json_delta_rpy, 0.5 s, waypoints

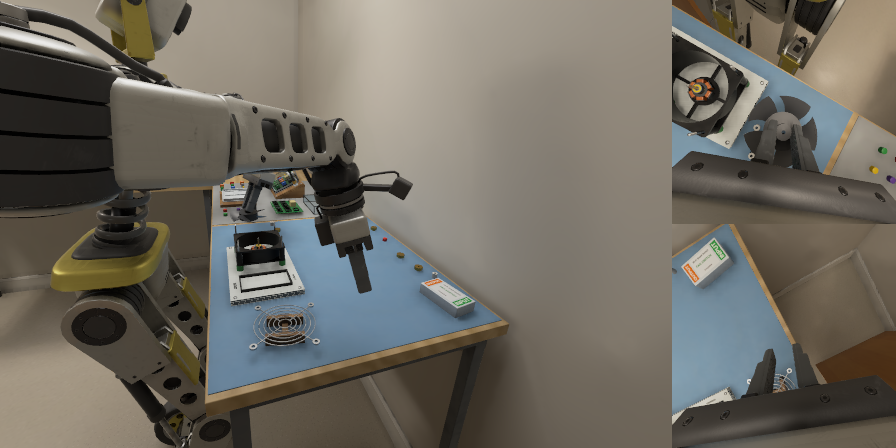R 373 -352 153, 28 -7 -96, -24 -97 0, 25. L 237 185 110, -38 -12 -92, -31 95 0, 19. Base. Camera 190 -723 399, 32 88 -36, 94 -33 5

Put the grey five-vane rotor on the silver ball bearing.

{"right": {"position": {"x": -0.1, "y": 0.1, "z": 0.8}, "rotation": {"roll": 0.1, "pitch": -0.1, "yaw": 0.6}}, "left": {"position": {"x": 14.6, "y": -110.9, "z": 40.0}, "rotation": {"roll": 0.1, "pitch": 0.2, "yaw": 13.5}, "grip": 0.00}}
